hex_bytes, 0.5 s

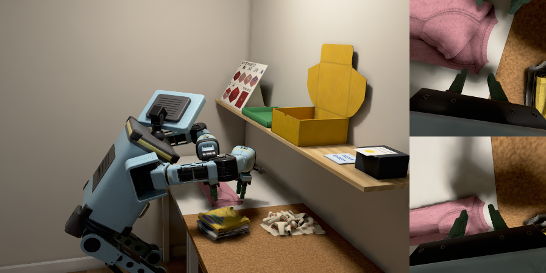R 189 777 1833, -11 99 4, 25 7 -97, 47. L 56 777 1802, 13 99 11, 24 7 -97, 47. Base. Camera 1636, 0 25 97, 100 -1 0

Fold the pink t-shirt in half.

8177F787C80080080092A7ED80487880080080093C800800800
